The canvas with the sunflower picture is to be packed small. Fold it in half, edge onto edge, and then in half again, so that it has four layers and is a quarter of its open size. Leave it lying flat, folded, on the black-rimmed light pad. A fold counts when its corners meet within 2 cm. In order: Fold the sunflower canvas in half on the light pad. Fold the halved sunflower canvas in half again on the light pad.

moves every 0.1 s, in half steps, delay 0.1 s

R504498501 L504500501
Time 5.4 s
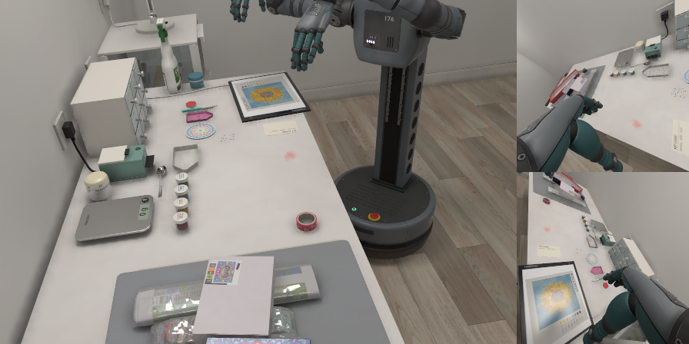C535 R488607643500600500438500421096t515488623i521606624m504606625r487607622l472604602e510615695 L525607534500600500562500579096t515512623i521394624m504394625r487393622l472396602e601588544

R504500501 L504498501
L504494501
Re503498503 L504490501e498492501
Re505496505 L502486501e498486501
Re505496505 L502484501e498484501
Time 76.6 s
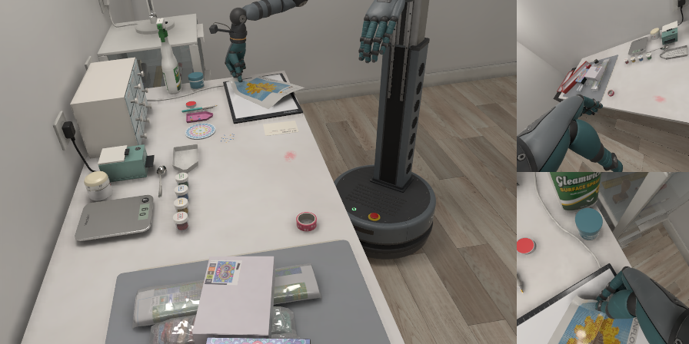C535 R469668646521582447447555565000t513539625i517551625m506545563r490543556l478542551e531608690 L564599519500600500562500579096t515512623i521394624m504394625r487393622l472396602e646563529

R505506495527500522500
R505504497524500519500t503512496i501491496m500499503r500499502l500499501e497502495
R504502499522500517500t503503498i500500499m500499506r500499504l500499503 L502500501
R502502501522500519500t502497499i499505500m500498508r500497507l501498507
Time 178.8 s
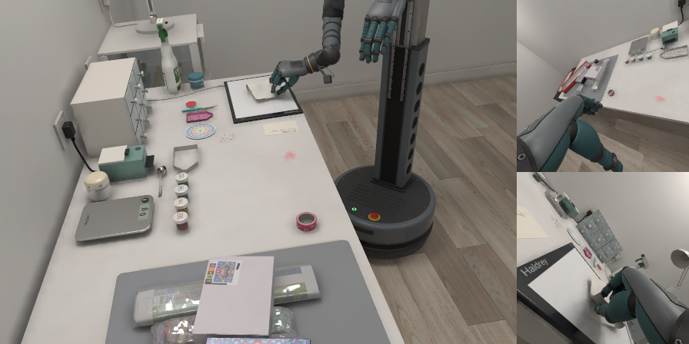C535 R503668616447582522416451478000t515537625i516556627m506544574r490540566l479539560e560624677 L565599519500600500562500579096t515512623i521394624m504394625r487393622l472396602e646563529

Rt500507499i501493498
Rt500508499i501494498
Rt500505498i501496499
Rt500510496i501491497m500500498r500500499l500500499
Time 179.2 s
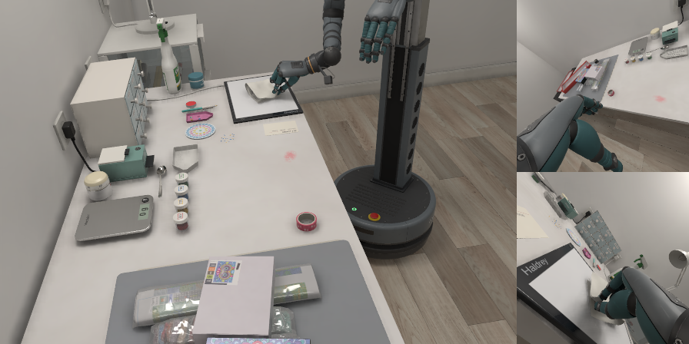C535 R503668616446581522416450478000t515539626i517553626m506544574r490540566l479539560e561624677 L565599519500600500562500579096t515512623i521394624m504394625r487393622l472396602e646563529

Rm500500497r500500497l500500497
Rt500510497m500500497
Rm500500497l501500498
R501500502503492488500t500506498i501495498m500500499l501500500
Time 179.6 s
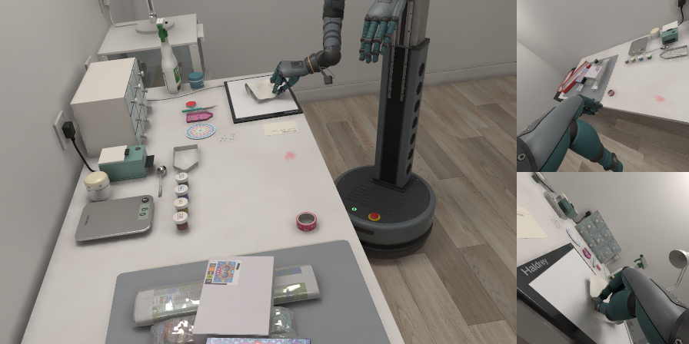C535 R503668616446581522416450478000t515539625i516553626m506544571r490540563l478539557e561624677 L565599519500600500562500579096t515512623i521394624m504394625r487393622l472396602e646563529

R501500504507484475500t500499499i500503500m500500502r500500502l500500502
R502500507509480469500t500494499i499508499m500500504
R503500505509482469500t500493499i499508499r500500502
R503502503511488468500t500494500i499508499r500500502l500500501
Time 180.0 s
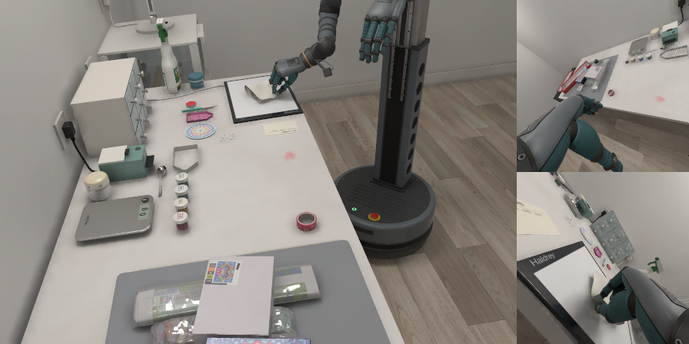C535 R504668617459589521412468466000t515536624i516557625m506544573r490540565l478539558e558622681 L565599519500600500562500579096t515512623i521394624m504394625r487393622l472396602e646563529

R505502504514496466500i500503500
R505502504514500466500
R506502502513500468500e473506478
R504500501507500481500
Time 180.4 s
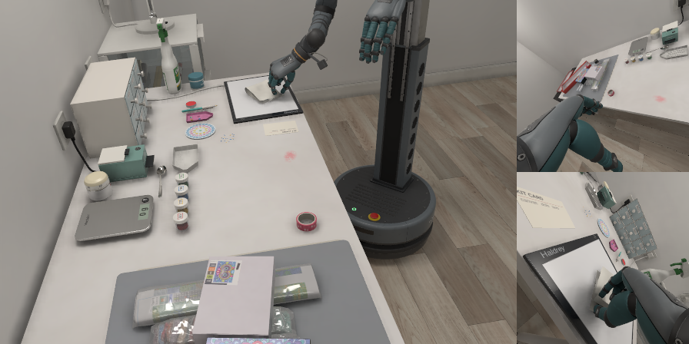C535 R506669618482594529408494461006t515532624i516562625m506544574r490540566l478539559e553622680 L565599519500600500562500579096t515512623i521394624m504394625r487393622l472396602e646563529

hold
R501500502501500498500
hold
hold
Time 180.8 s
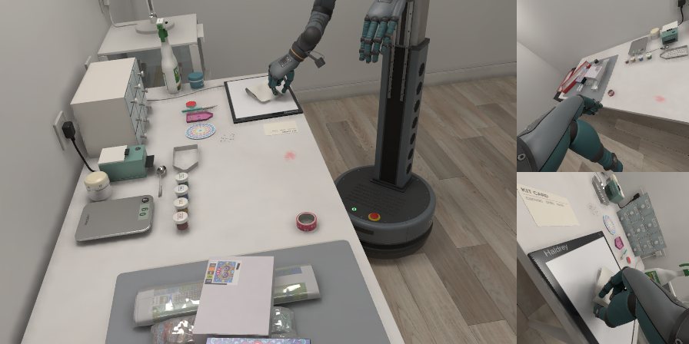C535 R506669618488594531408501460006t515532624i516562625m506544574r490540566l478539559e551622679 L565599519500600500562500579096t515512623i521394624m504394625r487393622l472396602e646563529

R501492504492498512500t500498500i499502500
R502484507485494525500t500497500i499503500
R502482509482496526500t500495500i499505500
R498484508483500522500t500497500i500503500
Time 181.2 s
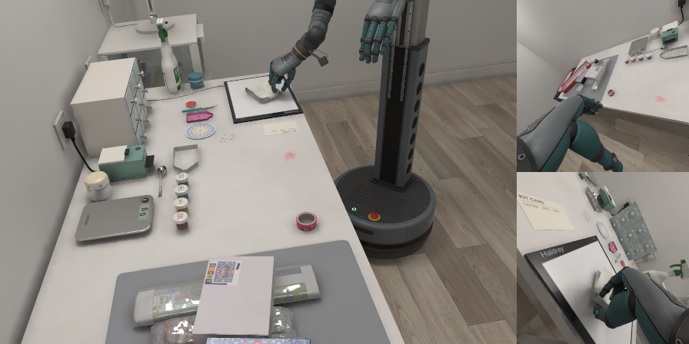C535 R506667618476594524410488459009t515530624i515564625m506544574r490540566l478539559e552621683 L565599519500600500562500579096t515512623i521394624m504394625r487393622l472396602e646563529

R496488507485502517500t500495500i500505500
R494492507486504513500t500498500i500503500
R493496509492506506500t500495500i500506500
R493500509496510499500t500497500i500503500
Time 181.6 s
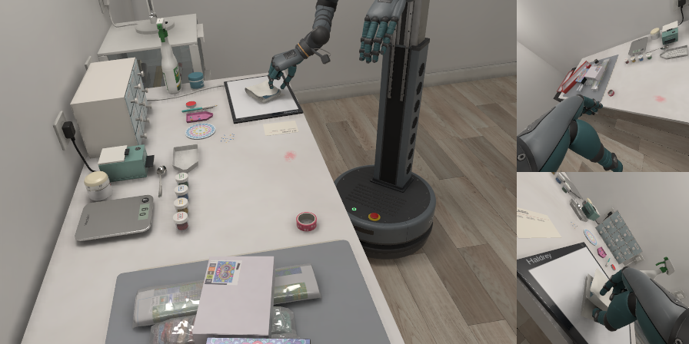C535 R504665619466593514411473463015t515525624i515568625m506544574r490540566l478539559e556619688 L565599519500600500562500579096t515512623i521394624m504394625r487393622l472396602e646563529

R493500509497512497500t500494500i500505500
R493500509499512498500t500497500i499502500
R493500510499512498500t500494500i499506500
R493500509497512497500t500497500i500502500
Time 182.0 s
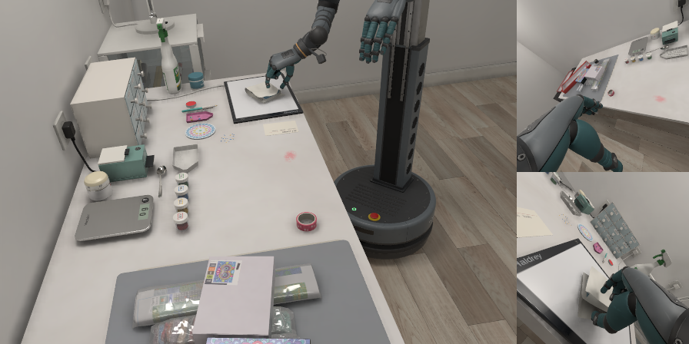C535 R503665621469594516408474471023t515520624i515573625m506544574r490540566l478539559e557619687 L565599519500600500562500579096t515512623i521394624m504394625r487393622l472396602e646563529

R493500509497512497500t500494500i500506500
R493500509499512498500t500498500i500502500e494504490
R494500507499510498500t500494500i500506500
R494500507497510495500t500498500i500502500
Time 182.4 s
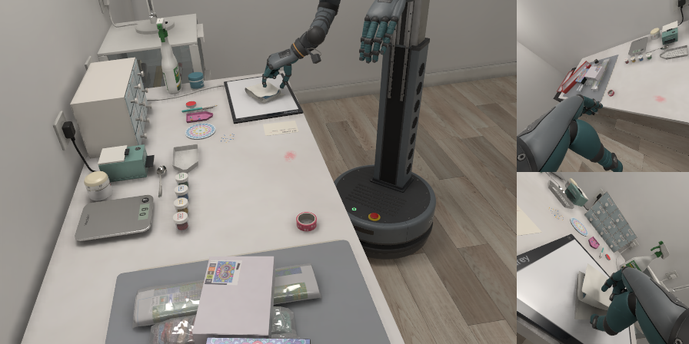C535 R501665623472595517405476480030t515516624i515578625m506544574r490540566l478539559e557620685 L565599519500600500562500579096t515512623i521394624m504394625r487393622l472396602e646563529

R494500507497512495500t500493500i500506500
R492500506497512497500t500498500i500502500
R494500507499512498500t500493500i500506500
R494500507499512498500t500498500i500502500
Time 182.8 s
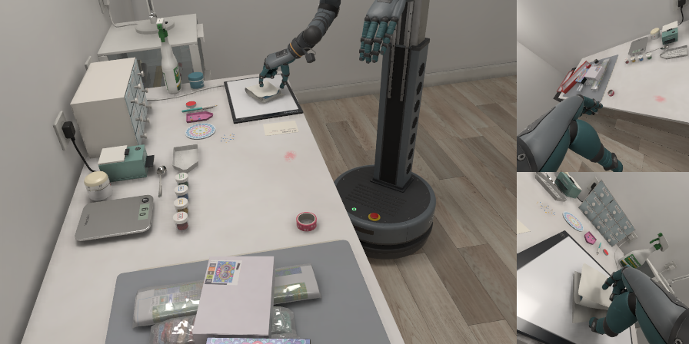C535 R499665624477596517403478489038t514510624i515583625m506544574r490540566l478539559e557621683 L565599519500600500562500579096t515512623i521394624m504394625r487393622l472396602e646563529

R492498506497510497500t500493500i500507500
R492498506497510497500t500498500i500502500
R495500505497512497500t500493500i500507500
R495500505499512498500t500498500i500502500
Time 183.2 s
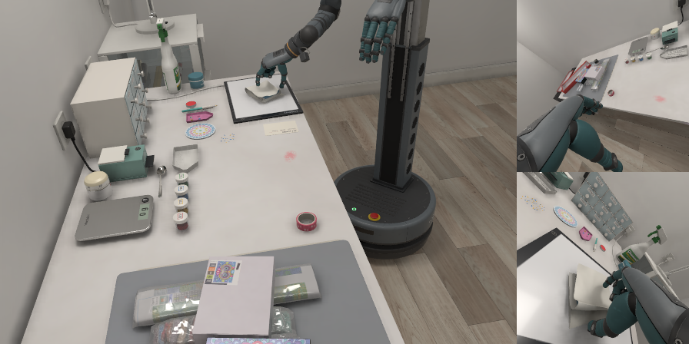C535 R498665625481597517402481498046t514505624i515589625m506544574r490540566l478539559e557622681 L565599519500600500562500579096t515512623i521394624m504394625r487393622l472396602e646563529

R492498506499512498500t500494500i500506500
R492498506497512497500t500497500i500502500
R493500504497512495500t500494500i500506500
R493498504497510495500t500497500i500503500
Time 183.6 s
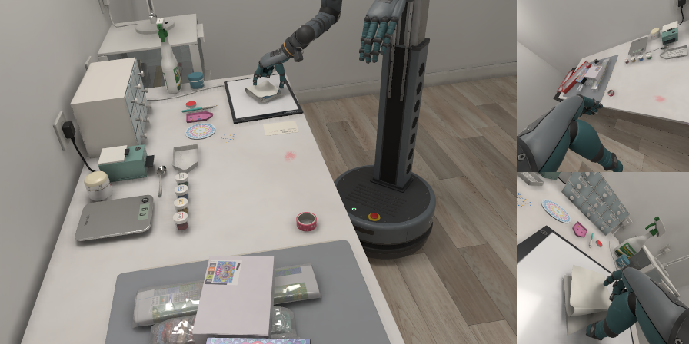C535 R496665626485597517402483508054t514499624i515594625m506544574r490540566l478539559e558624678 L565599519500600500562500579096t515512623i521394624m504394625r487393622l472396602e646563529

R493498504499510498500t501494500i501506500
R493498504499512498500t501497500i501503500
R491498504497512497500t500495499i500505499
R493498502497510497500t500497499
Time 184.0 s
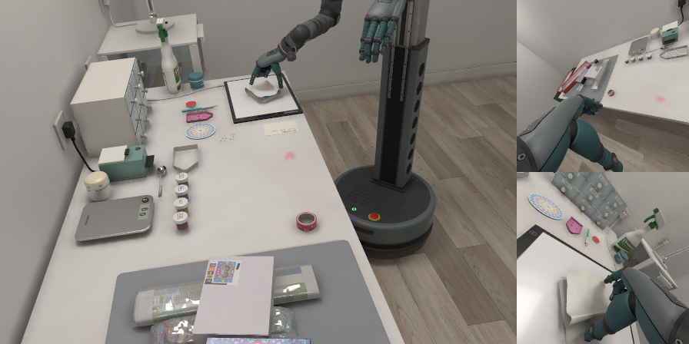C535 R494665626489598516402486516063t515494625i515600625m506544574r490540566l478539559e557625674 L565599519500600500562500579096t515512623i521394624m504394625r487393622l472396602e646563529

R498500501499506498500
Ri500501500
hold
R501498502
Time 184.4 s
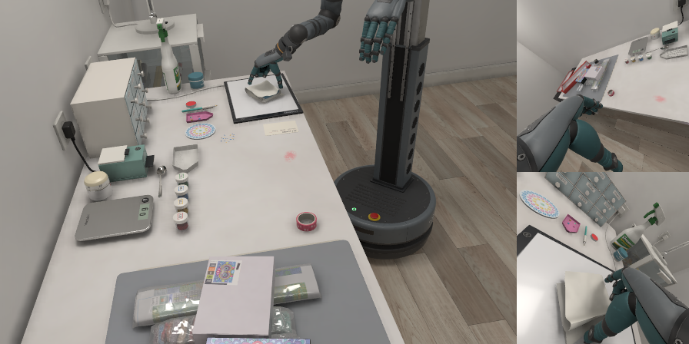C535 R494665626491598516403488520068t515491624i515604624m506544574r490540566l478539559e556626672 L565599519500600500562500579096t515512623i521394624m504394625r487393622l472396602e646563529

R499500502501500502500
R497504503503504511500
R497510503503508518500
R501512502503506513500
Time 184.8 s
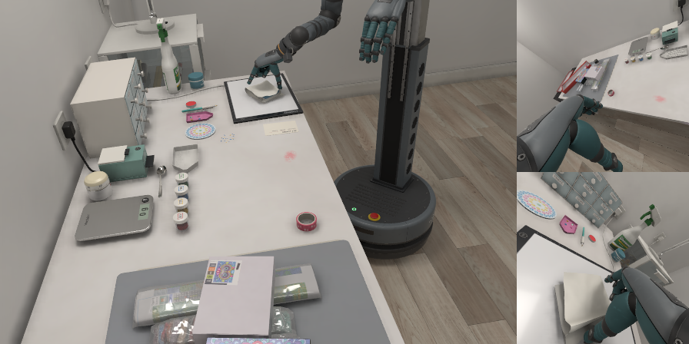C535 R493665627486597518404482522068t515491624i515603625m506544574r490540566l478539559e557626672 L565599519500600500562500579096t515512623i521394624m504394625r487393622l472396602e646563529

R501512502502502509500
R501510502
R502506501500498500500t500502501i500498501
R502506499499494496500
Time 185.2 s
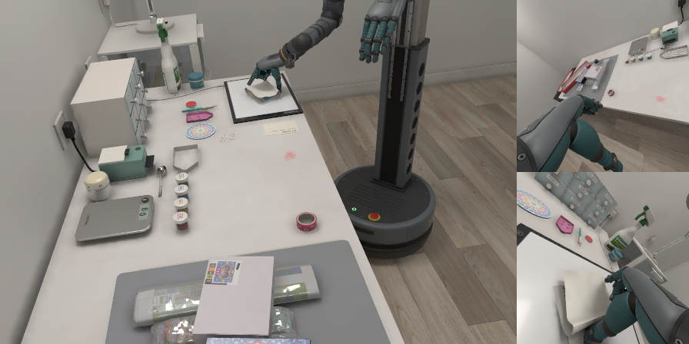C535 R493668627481596519406477523068t515491624i515603625m506544574r490540566l478539559e559626672 L565599519500600500562500579096t515512623i521394624m504394625r487393622l472396602e646563529

R501506498498492493500t500504501i500498501
R502506499496492491500i500498501
R502508499499492489500t500507502i500493502m500500498r500501498l501500499
R501508498499492489500t500507502i500493502m500500497r500500497l501500497
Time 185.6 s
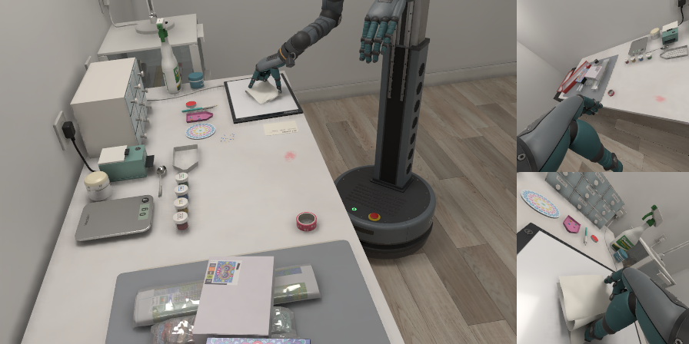C535 R493669626486598516403483519062t515494625i515600626m506544574r490540566l478539559e558625673 L565599519500600500562500579096t515512623i521394624m504394625r487393622l472396602e646563529

R501508498499492489500t501506501m500500497
Rm500500497r500500497e488498507
Rm500500497r500500497l500500498
Rm500500497l500500498
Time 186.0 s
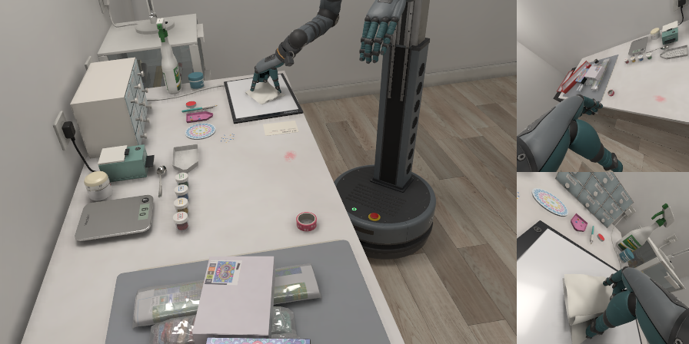C535 R493670625491598515402489514056t514498626i515594627m506544570r490540563l479539556e555625674 L565599519500600500562500579096t515512623i521394624m504394625r487393622l472396602e646563529

Rm500500497r500500497l500501498
Rm500500497l500501498
R499502504500498500500m500500497
R499504502499496498500t501503501m500501498r499501499l500501499
R502506501499496498500
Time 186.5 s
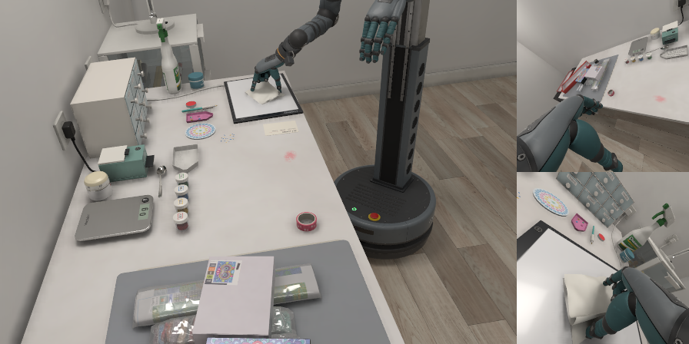C535 R493670625492598515402490514056t514498625i515594627m506544566r491540559l479540553e555625674 L565599519500600500562500579096t515512623i521394624m504394625r487393622l472396602e646563529

R502506501499494496500t501502501i500501500r500502499
R502506501500494494500t501501500m500500501
R501508502500496492500r500501500
R501508502500498492500l500500501
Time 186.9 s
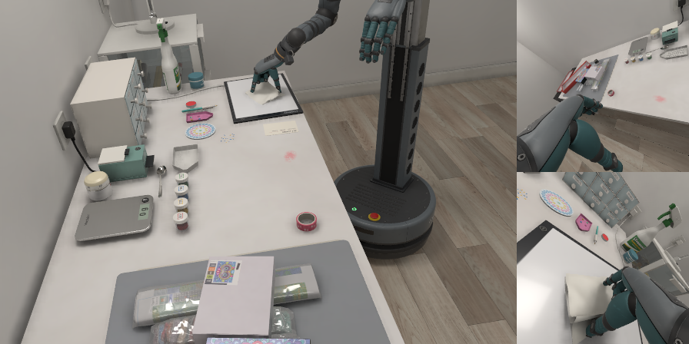C535 R494670625495599514401494510056t514499626i515595627m506545565r490542558l478541553e554625675 L565599519500600500562500579096t515512623i521394624m504394625r487393622l472396602e646563529

R501506502499498496500m500499501
Rr500500501
hold
hold
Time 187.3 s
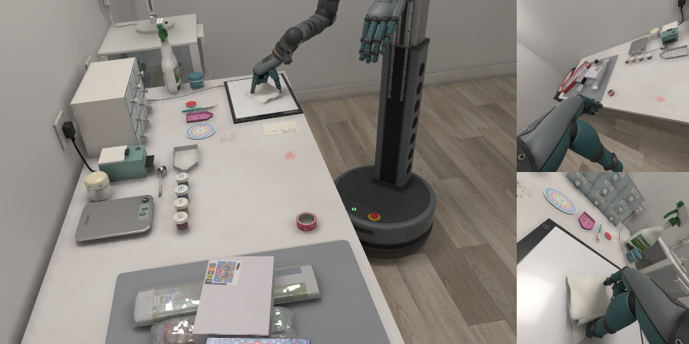C535 R494671624499599514400497509056t514499625i515596627m506544566r490542559l478541554e553624675 L565599519500600500562500579096t515512623i521394624m504394625r487393622l472396602e646563529

R503500503503502513500t501499500i501501500m500500501
R507494504504504524500r500500501l501499501
R509494505503506526500
R509496505502510521500t501499500i500501500m500500501r500499501
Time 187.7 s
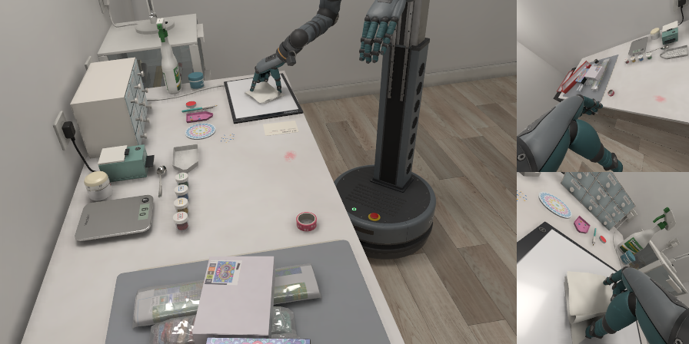C535 R494669625488598515402486511057t514498625i515596627m506544567r490542560l479540554e555625675 L565599519500600500562500579096t515512623i521394624m504394625r487393622l472396602e646563529

R509498505503512519500m500500502l500500501
R507498506503512518500i500502500r500500501
R506502508503516511500r500500501l500500501
R506504508501522504500m500500501
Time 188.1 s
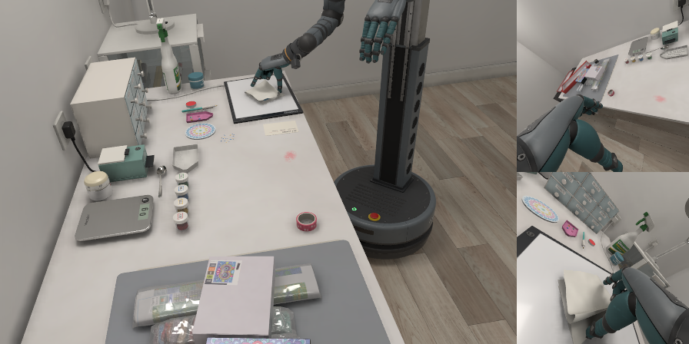C535 R495667626477595519406473519058t514497625i516597626m506544569r490541561l478540555e559626674 L565599519500600500562500579096t515512623i521394624m504394625r487393622l472396602e646563529

R506506510500524500500e492506475
R506508510499524498500r500500501e480504482
R502512509496518486500i499499500e481502486
R498516508492510477500
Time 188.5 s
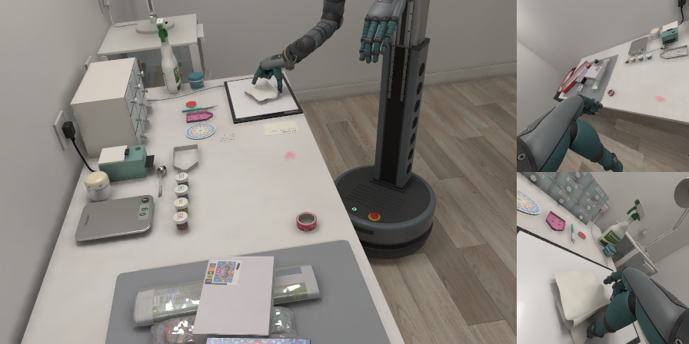C535 R495668627482596521410475535057t512499626i516598626m506544570r490541562l478540556e559627669 L565599519500600500562500579096t515512623i521394624m504394625r487393622l472396602e646563529

R498516506490506476500
R499514504491502479500
R501510502494500486500
R501506502496500491500
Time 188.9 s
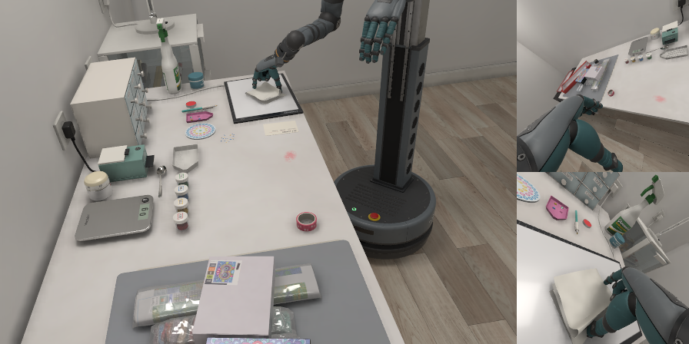C535 R495670628500599515408494539057t513499626i514597626m506544570r490541562l478540556e556627668 L565599519500600500562500579096t515512623i521394624m504394625r487393622l472396602e646563529

R503494505
R506482510500498500500
R515472514500494500500
R524468519500492500500
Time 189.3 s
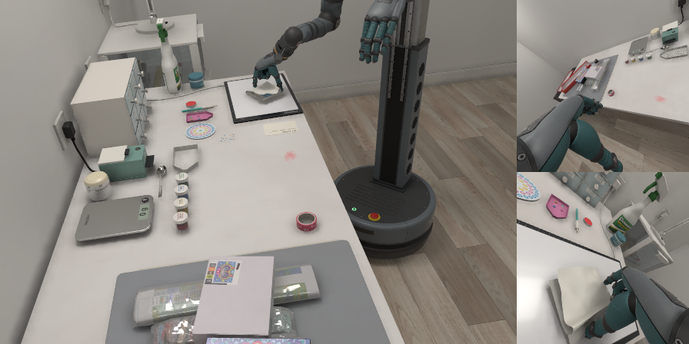C535 R496668629502599514408497538058t515497625i514597626m506544570r490541562l478540556e556627669 L565599519500600500562500579096t515512623i521394624m504394625r487393622l472396602e646563529

R529478523499492498500t500498499m500500505r500499504l500499504
R528490525498492493500t500504499i501494499
R516502519495494488500t500508499i501490499
R499510510494498484500t500510499i501491499m500500501
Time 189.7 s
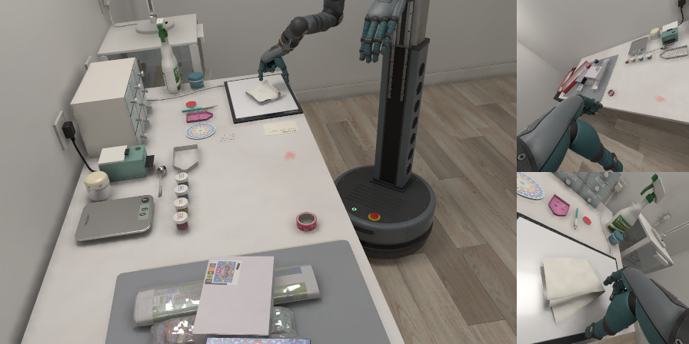C535 R502664634505599513405501532054t515499625i515593626m506544574r490540566l478539559e560625675 L565599519500600500562500579096t515512623i521394624m504394625r487393622l472396602e646563529

R489516509495500482500t500510500i500490500e479498500
R487518511494500484500t500510500i500494500
R491516510t500505500i500494500
R496514507499500498500t500503500
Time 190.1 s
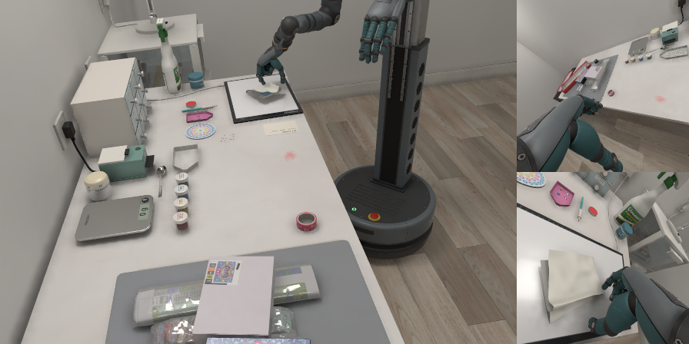C535 R500667635517598509406513532036t515511624i515582625m506544575r490540566l478539560e557624677 L564599519500600500562500579096t515512623i521394624m504394625r487393622l472396602e646563529

R498510506t500499500
R501508502t500502500i500497500m500500498r500500498l501500498
Rt500499500i499500500m500500499r499500500l501500500
R502502501t500502500i500497500m500500499r500500499l500500499
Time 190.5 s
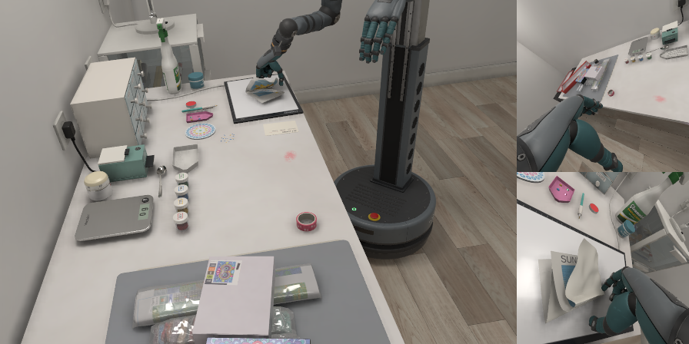C535 R499670636517598509406514532034t515513624i515579625m506544574r490540565l479539559e557624677 L565599519500600500562500579096t515512623i521394624m504394625r487393622l472396602e646563529

Rt500503500i500497500m500500499r500500499l500500499
Rt500502500i500501500m500500501r500500501l500500501
Rr500500501
Rl500500501
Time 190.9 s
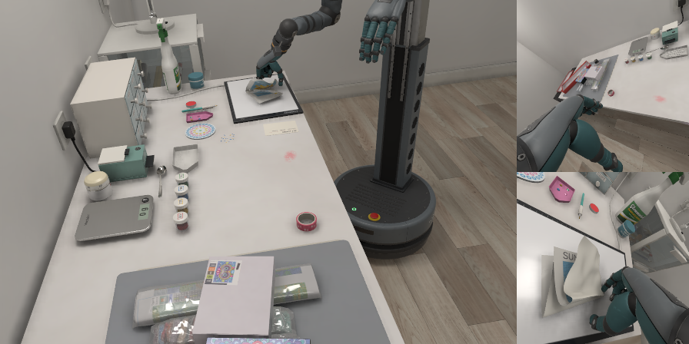C535 R499670636517598509406514531031t515515624i515578625m506543573r490540565l479539559e557624677 L565599519500600500562500579096t515512623i521394624m504394625r487393622l472396602e646563529

hold
R499500502i500502501
hold
hold
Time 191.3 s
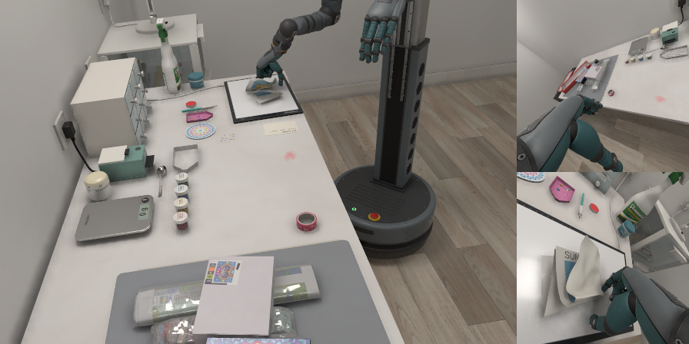C535 R499670636517598509406514532031t515515624i515578626m506544574r490540566l478539560e557624677 L565599519500600500562500579096t515512623i521394624m504394625r487393622l472396602e646563529

Ri500503500
hold
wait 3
R502496501
R502490501
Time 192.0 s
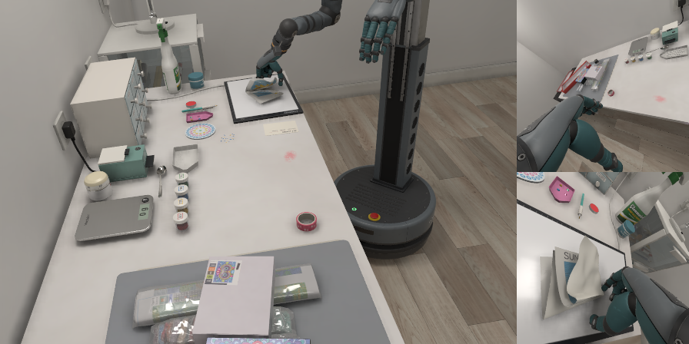C535 R499670636517598509406514532032t515515624i515579626m506544574r490540566l478539560e557624677 L565599519500600500562500579096t515512623i521394624m504394625r487393622l472396602e646563529

R502486499
R502482499i500499500
R504480499
R505478497
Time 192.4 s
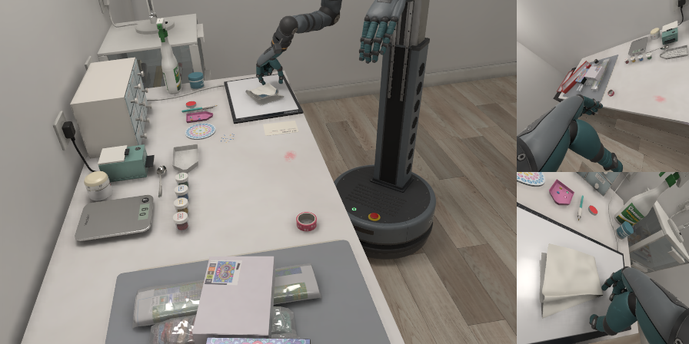C535 R500667636517598509406514532032t515515624i515581626m506544574r490540566l478539560e557624677 L565599519500600500562500579096t515512623i521394624m504394625r487393622l472396602e646563529

R503476497i500499500
R501476498
R501484498
R502494501
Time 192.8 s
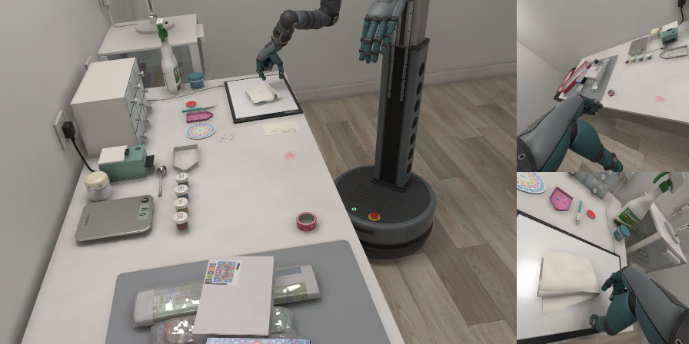C535 R500662635517598509406514532032t515515624i515580626m506544574r490540566l478539560e556624676 L565599519500600500562500579096t515512623i521394624m504394625r487393622l472396602e646563529

hold
hold
R504502495495510509500t500498500i500501500
R506504487492520521500t500497500i500502500
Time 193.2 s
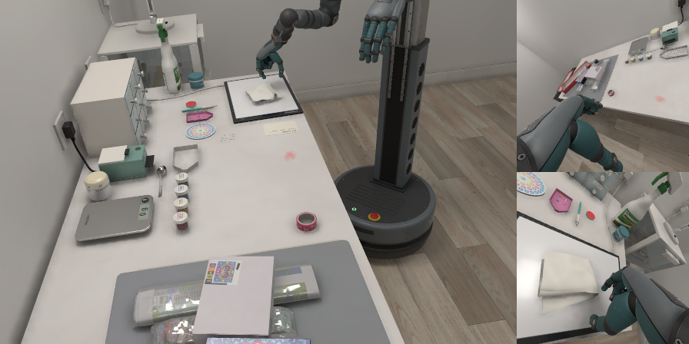C535 R500661635517598509406514531032t515515624i515580626m506544574r490540566l478539560e555624676 L565599519500600500562500579096t515512623i521394624m504394625r487393622l472396602e646563529

R506504485491522525500
R504504485489522524500t500498500i500502500e525504490
R504506485489522524500t500498500i500502500e515502498
R506506487491522525500t500498500i500503500e506500502
